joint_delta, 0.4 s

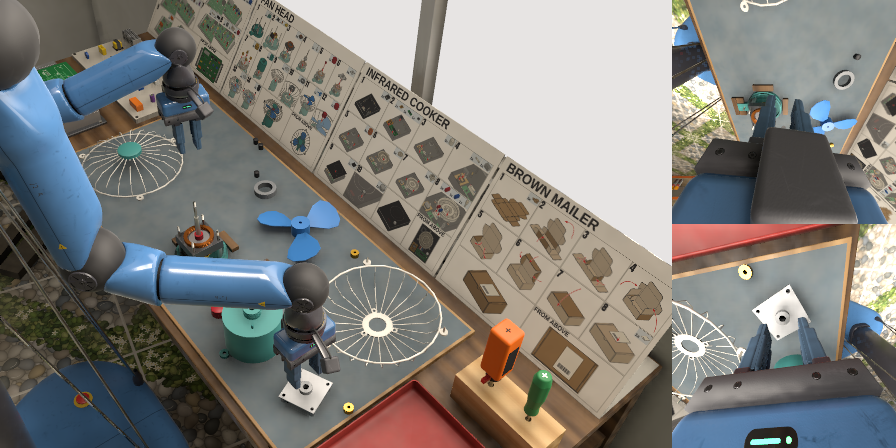R joints 41 1 89 0 -90 -132, 353 -458 85, 0 0 -100, -100 -2 0, 38. L joints -21 8 104 0 -112 101, 447 72 210, -1 0 -100, 98 -19 -1, 24. Torso joints 822. Base. Camera -72 -1022 1131, 46 55 -70, 78 -62 3

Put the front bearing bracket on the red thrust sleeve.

L634535455495511392500 B500500500
